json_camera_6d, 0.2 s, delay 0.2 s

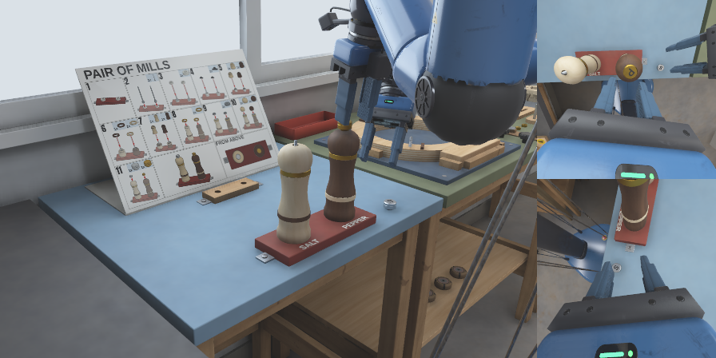R 218 -44 996, -27 95 -16, -88 -18 43, 48. L 143 -109 842, -9 85 51, 86 -19 47, 37. Base. Camera 422, 0 -93 -38
{"right": {"position": [0.218, -0.044, 0.996], "rotation": [-0.380, -0.262, -0.887, -0.885, -0.176, 0.431], "gripper": 0.048}, "left": {"position": [0.143, -0.109, 0.842], "rotation": [-0.494, -0.484, 0.722, 0.865, -0.187, 0.466], "gripper": 0.037}, "base": [0.000, 0.000, 0.000]}

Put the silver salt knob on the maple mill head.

{"right": {"position": [0.235, -0.001, 0.992], "rotation": [-0.237, 0.187, -0.953, -0.970, -0.095, 0.223], "gripper": 0.048}, "left": {"position": [0.117, -0.100, 0.802], "rotation": [-0.607, -0.458, 0.649, 0.786, -0.229, 0.574], "gripper": 0.037}, "base": [0.000, 0.000, 0.000]}
